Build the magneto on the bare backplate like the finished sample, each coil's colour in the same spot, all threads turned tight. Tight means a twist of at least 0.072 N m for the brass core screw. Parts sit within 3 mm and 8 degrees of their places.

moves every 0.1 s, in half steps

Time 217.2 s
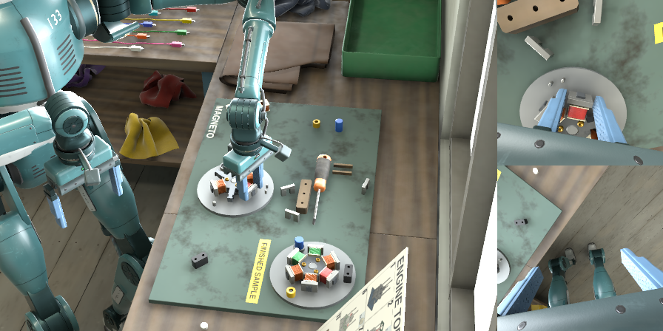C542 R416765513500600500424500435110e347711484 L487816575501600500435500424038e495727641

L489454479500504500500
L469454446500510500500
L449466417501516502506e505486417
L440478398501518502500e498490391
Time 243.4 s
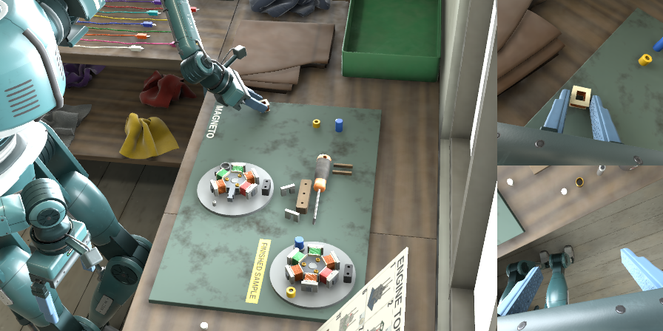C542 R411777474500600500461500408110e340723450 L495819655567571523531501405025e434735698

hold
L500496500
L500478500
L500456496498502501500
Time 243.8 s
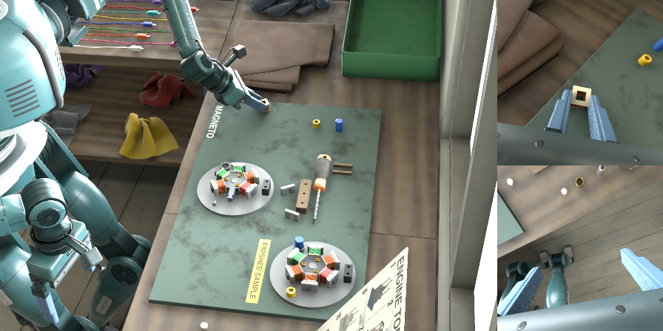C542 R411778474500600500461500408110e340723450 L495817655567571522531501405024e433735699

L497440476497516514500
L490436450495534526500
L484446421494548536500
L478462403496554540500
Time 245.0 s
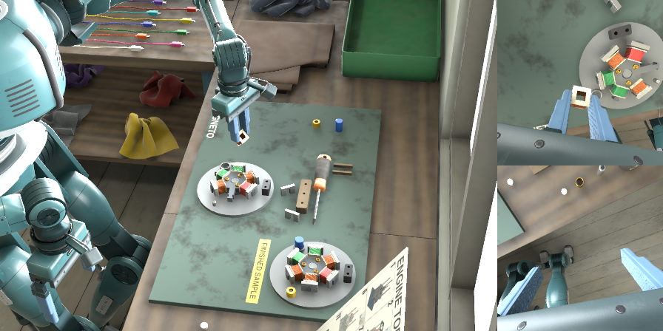C542 R411777474500600500461500408110e340723450 L481800602500600501434501425024e459736672

L475504403532556529500e563512346
L476506404535556526500e546510338
L478508408538556519500e527508331
L479514409540558515500e509504323
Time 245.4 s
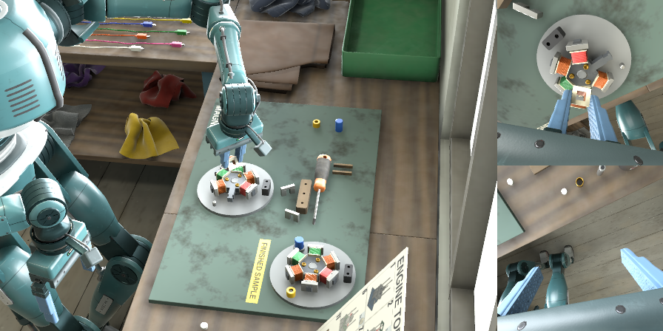C542 R411777474500600500461500408110e340723450 L477801582487595529410501457024e469739639

L484518413542560512500e489488319
L490522419543560509500e467480313
L494530433543558504500e447490330
L497540450539554499500e436512361
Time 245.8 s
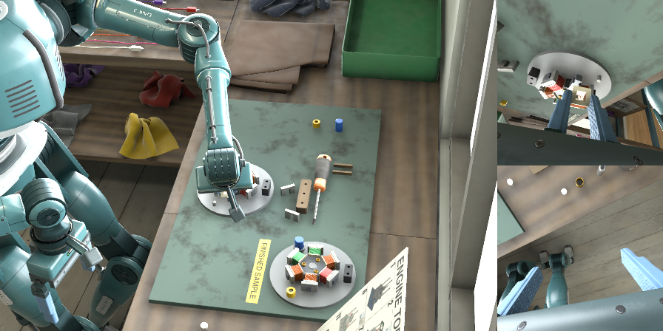C542 R411777474500600500461500408110e340723450 L474806566499580560400500498024e463736602

L502544480527540498500e454526421
L505540504514522496500e478526471
L506528513e495516496
L500512504500502500500
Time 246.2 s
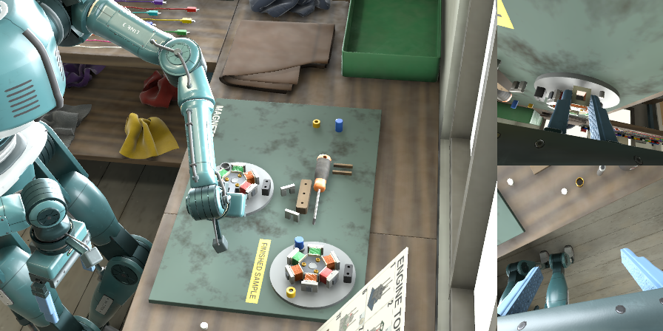C542 R411777474500600500461500408110e340723450 L475814564513571570402501517024e457741591

hold
L500502500
hold
L500500500
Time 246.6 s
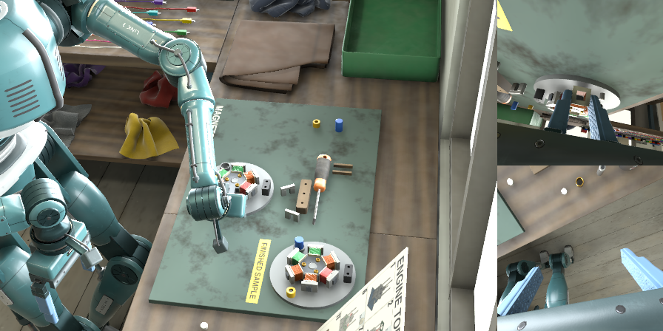C542 R411778474500600500461500408110e340723450 L475814564513571569402500518024e457741592

L498500501
L500502504501502502500
L501504506502502503500
L500504507502500503500
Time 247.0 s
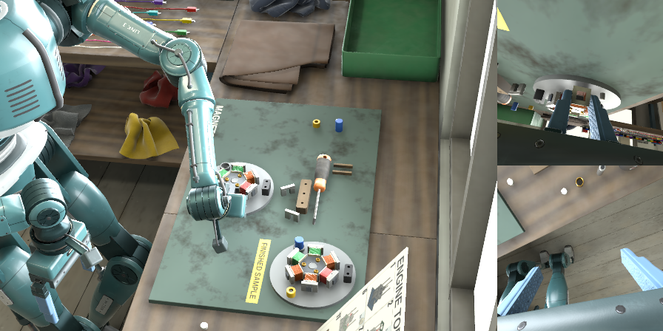C542 R411778474500600500461500408110e340723450 L475815565513571570402499519024e457741592

L500502507
L501500509
L504500510
L504500514
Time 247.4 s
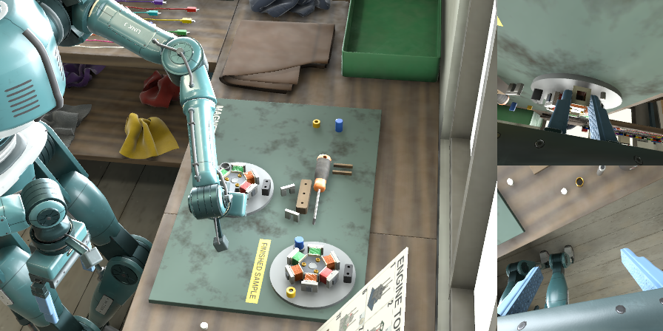C542 R411777474500600500461500408110e340723450 L475815567512570570402498518024e458741593

L503500517
L503500524
L504500526
L505500523
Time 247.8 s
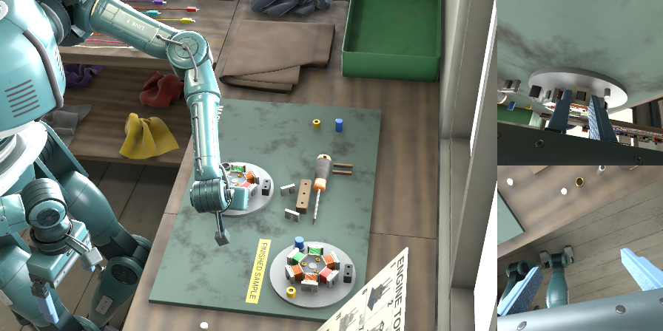C542 R411777474500600500461500408110e340723450 L476815571512571570402499518024e460740598

L504500518
L503500512
L501500506
L499500503
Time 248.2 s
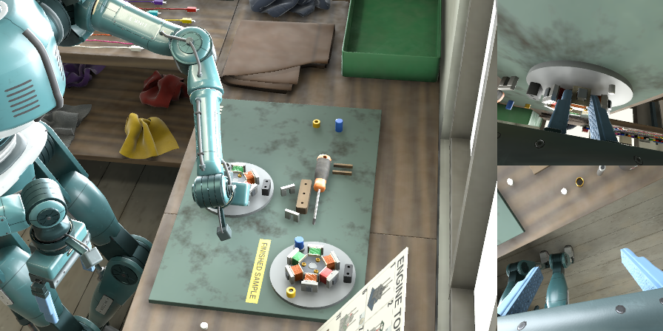C542 R411778474500600500461500408110e340723450 L477815574512571570402499518024e462740600

hold
hold
L501500502500500500510
L501500502500500500507
hold
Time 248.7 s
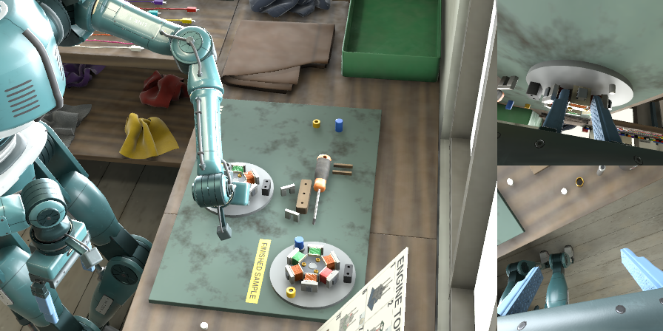C542 R411777474500600500461500408110e340723450 L477815574512571570402499518031e462740600

hold
L500498496
L499486484497502502500
L506476471489504502500
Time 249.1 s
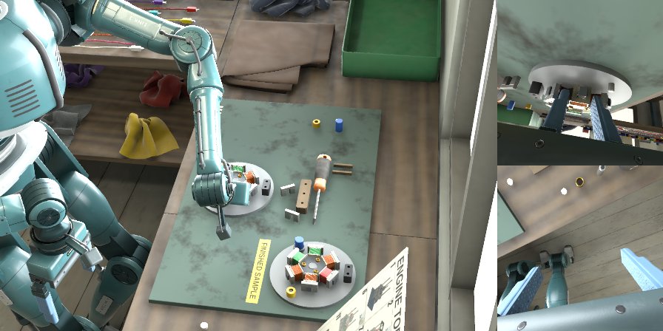C542 R411778474500600500461500408110e340723450 L477813572512572569402498519031e462739600

L535474465473512505500
L567480461457518510513e524462546
L593486464444522516500e530466564
L600494464441526518500
